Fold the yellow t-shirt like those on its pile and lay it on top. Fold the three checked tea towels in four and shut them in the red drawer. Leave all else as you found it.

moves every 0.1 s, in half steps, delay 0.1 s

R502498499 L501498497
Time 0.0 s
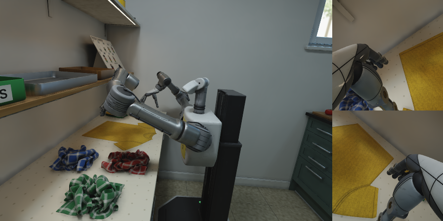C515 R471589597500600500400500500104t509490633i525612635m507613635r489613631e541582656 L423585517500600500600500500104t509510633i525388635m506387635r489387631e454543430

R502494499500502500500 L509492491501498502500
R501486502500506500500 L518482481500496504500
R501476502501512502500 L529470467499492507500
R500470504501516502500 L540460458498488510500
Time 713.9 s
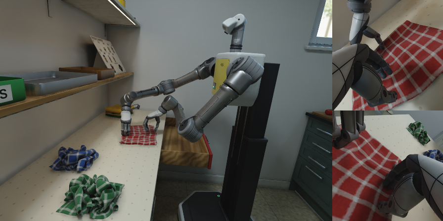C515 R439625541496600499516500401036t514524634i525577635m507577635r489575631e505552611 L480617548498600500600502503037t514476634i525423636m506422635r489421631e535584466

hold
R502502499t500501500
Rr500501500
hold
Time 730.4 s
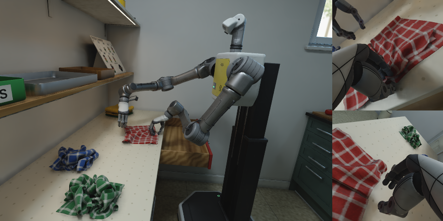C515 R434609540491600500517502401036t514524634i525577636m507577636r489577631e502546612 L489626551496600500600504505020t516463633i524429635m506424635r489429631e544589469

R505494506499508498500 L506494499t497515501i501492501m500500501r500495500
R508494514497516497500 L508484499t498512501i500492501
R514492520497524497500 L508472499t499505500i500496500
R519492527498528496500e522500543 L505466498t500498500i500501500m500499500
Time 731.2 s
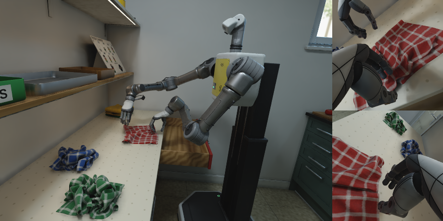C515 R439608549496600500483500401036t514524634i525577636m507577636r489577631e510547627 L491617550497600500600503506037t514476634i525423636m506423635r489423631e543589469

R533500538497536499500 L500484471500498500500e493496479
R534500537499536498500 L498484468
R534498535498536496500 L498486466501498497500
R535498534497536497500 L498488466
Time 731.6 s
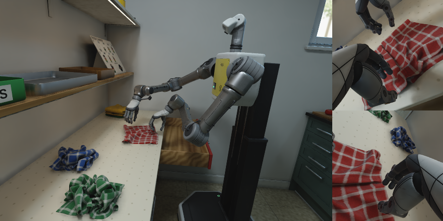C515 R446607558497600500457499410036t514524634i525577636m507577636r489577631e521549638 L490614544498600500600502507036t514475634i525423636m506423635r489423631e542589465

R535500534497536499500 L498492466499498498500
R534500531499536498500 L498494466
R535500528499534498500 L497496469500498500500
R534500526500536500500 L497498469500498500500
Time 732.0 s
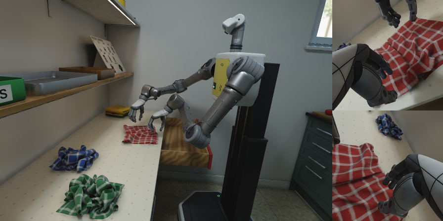C515 R453607565498600498434498425036t514524634i525577636m507577636r489577631e532553645 L489613537499600500600501508036t514475634i525423636m506423635r489423631e543589459

R536502525502536499500 L497498470e496496477
R535504524502536499500 L495498469e496496476
R534506522500536500500 L493498470500498500500e496498477
R536508521500536500500 L494500468
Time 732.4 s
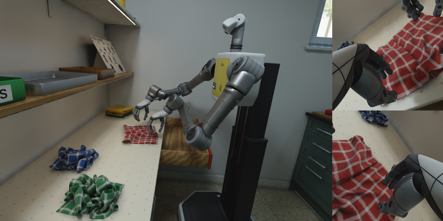C515 R460608571498600499416498446036t514524634i525577636m507577636r489577631e543559648 L488612530499600500600501509036t514475634i525423636m506423635r489423631e543589454

R535508519502536499500 L494500468
R534506517502534499500 L492498468
R532506516502532499500 L493498470
R526506514502526499500 L494498476
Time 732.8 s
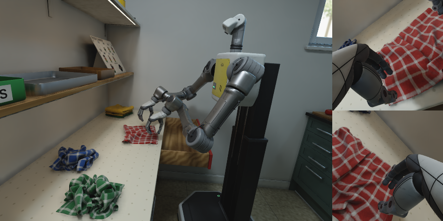C515 R467609576498600498405498470036t514524634i525577636m507577636r489577631e554567647 L486612524499600500600501509036t514475634i525423636m506423635r489423631e544589448

R521506508502520499500 L496500482
R514504502502512499500 L499500487500498500500
R507502501503506501500
L501498497
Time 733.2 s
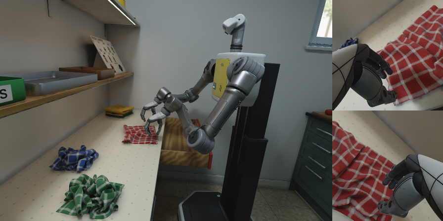C515 R471611578498600499402498483036t514524634i525577636m507577636r489577631e559571645 L485613521499600500599501510036t514475634i525423636m506423635r489423631e544589445

R504498498500500500500
hold
R501500497 L502500499
R501508497 L499506498498502501500
R502516499500502500500 L499512498499504503500
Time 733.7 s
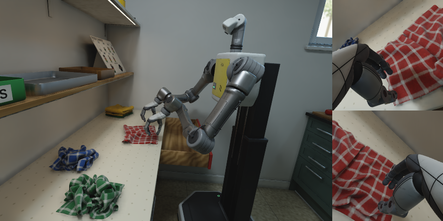C515 R471611578498600499401498483036t514524634i525577636m507577636r489577631e559572645 L485613521499600500599501510036t514475634i525423636m506423635r489423631e544589446

R504522498 L497520497501504502500
R504526498501502502500 L497524497501504502500
R503528501501502502500 L497526497499504503500e500496487
R504526500499502503500 L497522499500504504500
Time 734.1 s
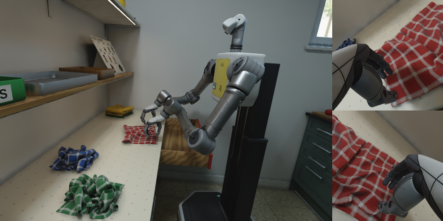C515 R471617578498600500401498485036t514524634i525577636m507577636r489577631e561574644 L484618521498600499600502507036t514475634i525423636m506423635r489423631e545589444

R504518498499502503500 L497516499501504502500
R502512499500502500500 L499510498
L501504497501502502500
R502500499
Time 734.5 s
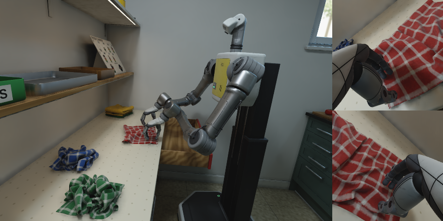C515 R471621578497600499401497486036t514524634i525577636m507577636r489577631e563576642 L483621521497600499600503505036t514475634i525423636m506423635r489423631e545589442

hold
hold
R502502499 L502502499
R502512499 L499512498
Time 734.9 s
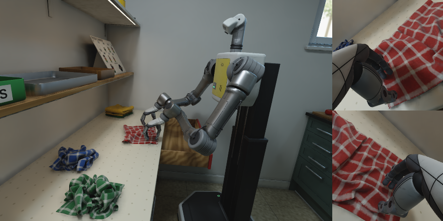C515 R471621578497600499401497486036t514524634i525577636m507577636r489577631e563576642 L483621520496600499600504504036t514475634i525423636m506423635r489423631e546589442

R501522497 L499520498
R501524497 L501522497
R501520497 L504518498
R502512499 L504512498
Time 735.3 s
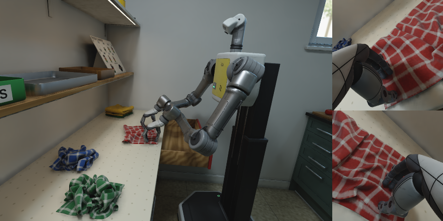C515 R471625578497600499401497486037t514524634i525577636m507577636r489577631e564577641 L482625520496600499600504504036t514475634i525423636m506423635r489423631e547589442

L502510499
R502508499 L500506500
R502506499t500500501 Lm500500501
L502504499
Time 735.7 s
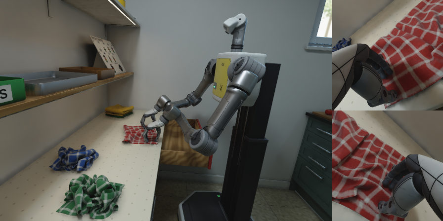C515 R471625578498600499401498486036t514524634i525577636m507577636r489577631e564577640 L483625520497600499600503504035t514475634i525423636m506423635r489423631e547589442

Lt500501501
R502506499
Lm501500500
Rt500501500 Lt500502501
hold
Rt500502500i500499500m500499500 Lt500501501i500502500m500501500
R504504498t501505500i500495500m500495500r500496500 Lt501496500i500505500m499504500r500503500
Rt501508500i500492500m500492500r500492500 L502504499t501493500i500508500m499508500r500507500
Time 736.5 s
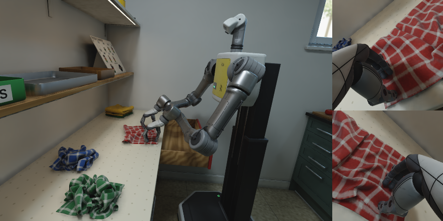C515 R471625578498600499401498486036t514524634i525576636m507577636r489577631e564577641 L483625520496600499600504504034t514474635i525423636m507424636r489423631e547589442

Rt502511500i500490500m500490500r500490500 Lt502490500i500510500m500510500r500510500
Rt500502500i500494500m500494500r500489500 Lt502487500m500511500r500511500
Ri500494499m500494499r500495500 Lt500498499i499507500m500506500r500505500
R499504498t501512497i499495498r500494500 Lt502487496i499507498m500503498r500504500
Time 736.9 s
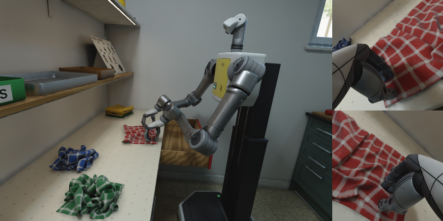C515 R471625578498600499401498486022t515528635i525566636m507567636r489566632e564577641 L483625521497600499600503504020t515470636i525434636m507434636r489433631e547589442

Rt503527492i498488496m500494497 L499504498t503473491i498514495m500507497r500506500
Rt505540485i497483493m499492496 Lt504464487i498517493m500509496r500508500
Rt504533485i498483493m499491496r500498500 Lt503471488
R504500498t503527486r500498500 L503502497t502476490i498510496
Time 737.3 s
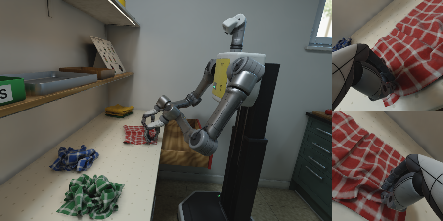C515 R471626578498600499401498486000t518544631i524558633m506561633r489561632e564578640 L482625521496600499600504504003t517459633i524444633m507435636r489440631e547589442

R504502498t502525487r500498500 L503504497t502479492i498508497m499509497
R502504499t502522490i496486495m500493498r500497500 Lt501483494i498506498r500501500
R502506499t501518492i496488495 Lt501486495i499505498m499508497
Rt501515495i497490497m500494499r500497500 Lt501490497i499504499m500508498r500502500
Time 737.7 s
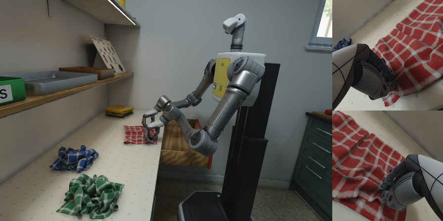C515 R471626578497600499401497486000t518545631i526558634m506560634r489558632e565578640 L483625521496600500600504504002t517458633i525443634m506435636r489443631e547589442

Rt500511496i498491497m500496499 Lt500493498i499502500m500507498
Rt500508497i498493498m500497499 Lt500496499i499501500m500504499
Rt500505499i499495499m500498500r500498500 Lt500497499i500501500m500503499r500501500
Rt500503500i499497499m500499500 Lt500498500
Rt499500501i500498500 Lt499500500i501500500m500502499
Rt500510497i498493498m500497499 Lt501490497i499505498m500505498
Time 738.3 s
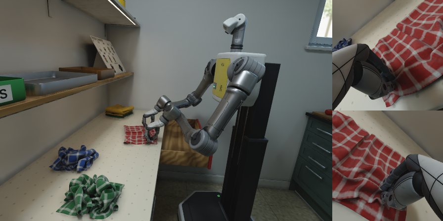C515 R471625578497600499401497486000t518544633i525558635m506559635r489554632e565578640 L482625520496600500600504504002t517458634i525442635m506438636r489445631e547589442

Rt502523490i497485494m500493497 Lt502477490i498512494m500509496
Rt504533483i496480490m500489495 Lt504465482i496519491m499513494
Rt504533482i496479490r500499500 Lt504466482
Rt504533482m499489495 Lt504467482
Rt504533482r500499500 Lt504467482i494519491m500511495r500501500
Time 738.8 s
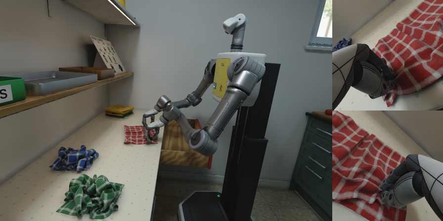C515 R471625578497600499401497486000t518545633i525557635m507558634r489554632e565578640 L482625520496600500600504504000t518455633i526443635m506441635r489446631e547589442

Rt504533483m499489495r500499500 Lt504467482
R503508501t504533482i495478489 Lt504467482m500511495
Rt504533482r500499500 Lt504466482r500501500
Rt504533482m500489495 Lt504466482m499512495
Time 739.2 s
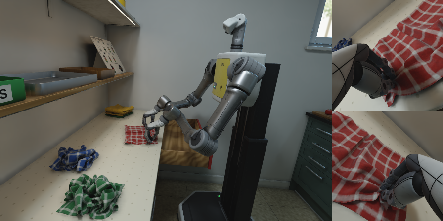C515 R471625578496600499401496486000t518546633i525558635m506556634r489553632e565578640 L482625520496600500600504504000t518455633i529444634m506441635r488446631e547589442

Rt504533483i494478490 Lt504466482
Rt504533482 Lt504467482r500501500
R504504500t504533482 L502500499t504467482i492518491
R503498501501502502500t504534481i494477489 L502492499500500500500t504467482
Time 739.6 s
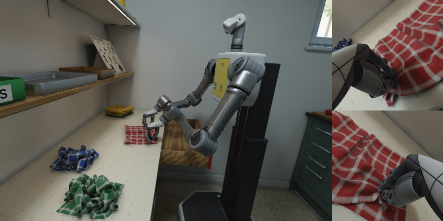C515 R471625578497600499401496486000t518546633i526557635m507556635r489552632e565578640 L482625520496600499600504504000t518454633i529444635m505441635r488447631e547589442

R503486503t504534482 L502482499499500503500t504467482i493520491
R503474503502502504500t504534481m498489494 L500472500500500504500t504468482i496523489
R503466503501504506500t504534481 L499466498501500506500t504468483r500501500
R503462503499504507500t504535481 L498464496501500506500t504468483
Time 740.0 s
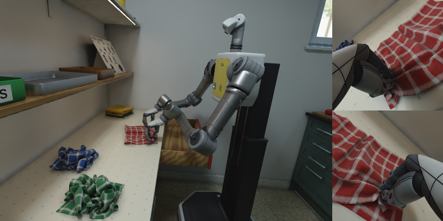C515 R471623579495600499401495487000t518546633i526556636m507556635r489552632e566578641 L482622521494600499600506504000t518452632i524441636m505443635r488447631e546589442

R502462504501504506500t504535481 L497464497501500506500t504468482
R502462504501504506500t504535481 L497462499501500506500t504468482i496524489m501511495
R502464504501502506500t504535481 L497464499500500504500t504468482r500501500e482490499
R503468503500502504500t504535481 L498468501500502504500t504468482
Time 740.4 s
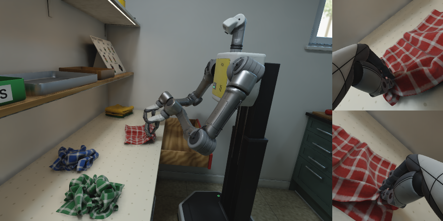C515 R471615580490599499401490490000t518546633i526557636m506556635r489552632e567577642 L481614520490599500599510504000t518452633i524441636m505443635r488448631e545588442

R503476501500502504500t504535481 L499476498t504467482m499512494
R502482499t504535481m499488494 L501482497499500503500t504467482i495524489
R502488499501502502500t504535481 L501488497t504467482
Rt504535481 L502494499501500502500t504467481i495524488
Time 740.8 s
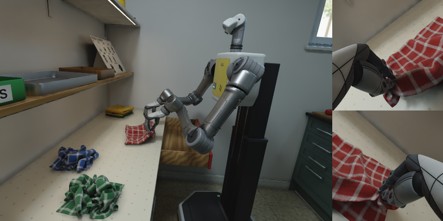C515 R471610581487599499401487491000t518546633i526557636m506556635r489552632e567576643 L480609520487599499599513503000t518452633i525442636m505443635r488449632e542587442

Rt504535481 Lt504466481i495524488
Rt504535481 L502500499t504466481
Rt504535481 Lt504466481
Rt504535481 Lt504467481
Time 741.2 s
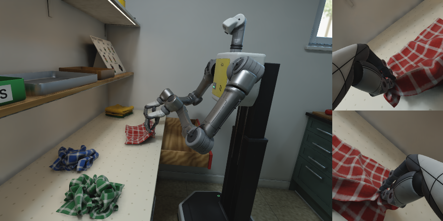C515 R471609581487599499401487492000t518546633i526557636m504554635r489552632e567576643 L480608520487599500599513503000t518452633i526443636m505443635r488449631e542587442

Rt504535481 Lt504467481
Rt504535481 Lt504467481
Rt504535481 Lr501492500
Rt504535481
Rt504535481 Lr501492500
Rt504535481 Lr500493499
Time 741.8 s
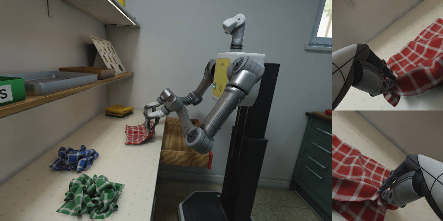C515 R471609581487599499401487492000t518546633i526557636m504554635r489552632e567576643 L480608521487599500599513503000t518452633i526443636m505443635r489443631e542587442

Rt504535480 Lr500493499
Rt504535480 Lr500492500
Rt504535481 Lr500490501
Rt504535481 Lr500489501
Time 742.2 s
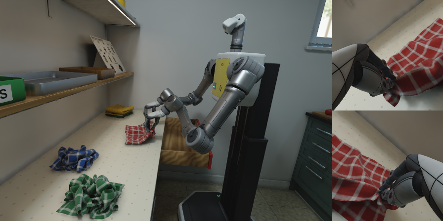C515 R471609581487599499401487492000t518546633i526557636m504554635r489552632e567576643 L480608521487599500599513503000t518452633i526443636m505443635r489434631e542587442

Rt504535481 Lr500489500
Rt504535480 Lr500489500
Rt504535480 Lr499490500
Rt504535480
